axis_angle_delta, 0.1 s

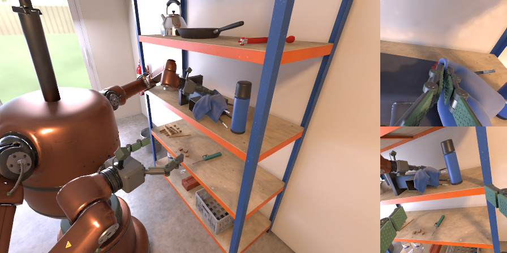R 487 -73 1097, 45 89 -7, 89 -45 -2, 138. L 592 492 1099, 81 46 -37, 49 -87 0, 4. Camera 659 -537 1455, -16 85 -49, 98 18 -1

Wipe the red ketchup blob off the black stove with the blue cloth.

right position: 0.1 0.0 -0.1
left position: 0.7 -1.5 -0.4; rotation: -0.10 0.74 0.67 0.8; gripper: 0.0
